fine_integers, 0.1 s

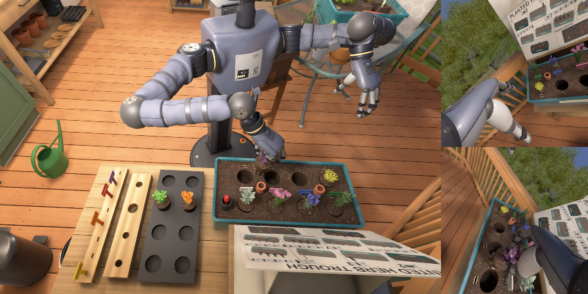R 503 -130 1081, 0 0 -100, 70 71 0, 33, tips 15 22 124, 24 68 125, 6 73 125, -10 43 56, -22 42 50. L 485 169 1191, 0 0 -100, -100 0 0, 96, tips 15 12 123, 21 -106 124, 4 -106 125, -13 -107 122, -28 -104 102. Base. Camera 805 -456 1699, -51 26 -82, 41 91 4
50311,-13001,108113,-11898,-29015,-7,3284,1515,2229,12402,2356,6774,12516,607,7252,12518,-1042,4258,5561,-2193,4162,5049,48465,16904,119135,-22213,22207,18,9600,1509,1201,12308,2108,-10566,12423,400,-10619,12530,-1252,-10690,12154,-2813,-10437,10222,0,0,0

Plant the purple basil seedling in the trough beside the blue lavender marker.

52885,-8258,108261,-11938,-29068,-62,1792,1616,4014,11972,2244,5915,12293,565,6292,12243,-1066,4262,5546,-2120,4079,5104,48438,16918,119136,-22219,22218,9,9600,1509,1201,12308,2108,-10566,12423,400,-10619,12530,-1252,-10690,12154,-2813,-10437,10222,4,0,3
